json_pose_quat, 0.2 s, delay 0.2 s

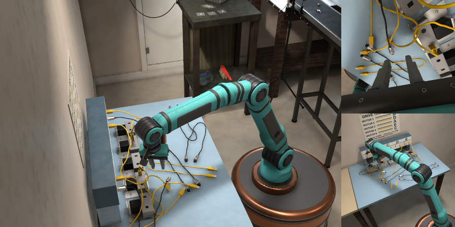R 802 223 148, -15 -13 -98, 88 -47 -7, 32. Base. Camera 1071 1380 1283, -22 -77 -59, -95 31 -4
{"arm": {"position": [0.802, 0.223, 0.148], "rotation": [0.019, 0.852, 0.513, -0.097], "gripper": 0.032}, "base": [0.000, 0.000, 0.000]}

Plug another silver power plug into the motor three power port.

{"arm": {"position": [0.779, 0.243, 0.117], "rotation": [0.096, 0.865, 0.457, -0.182]}}
